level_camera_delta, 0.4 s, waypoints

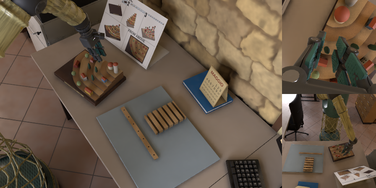R -221 1091 1044, 28 96 -5, -48 10 -87, 25. Base. Camera 1217, 0 81 59, 100 0 0

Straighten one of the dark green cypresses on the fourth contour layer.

R501534502502500499500 B500500500
